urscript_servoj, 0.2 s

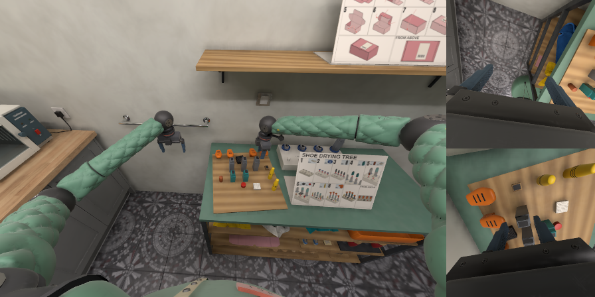R joints 83 39 -106 96 -98 70 -38, 796 -179 974, 0 -1 -100, -99 -12 0, 53. L joints 39 45 -41 102 58 -103 41, 760 330 1006, 0 0 -100, 6 -100 0, 110. Torso joints 874. Base. Camera 148 7 1637, 71 4 -70, 6 -100 0
servoj([1.4553, 0.6872, -1.8543, 1.6694, -1.7154, 1.2236, -0.6676]) # right
rq_move(132) # right
servoj([0.6754, 0.7840, -0.7141, 1.7801, 1.0074, -1.7906, 0.7228]) # left
rq_move(0) # left
set_torso([0.874])
set_base([0.000, 0.000, 0.0000])

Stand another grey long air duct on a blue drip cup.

servoj([1.4412, 0.6690, -1.8530, 1.6697, -1.7230, 1.2158, -0.6525]) # right
set_base([0.000, 0.000, 0.0002])
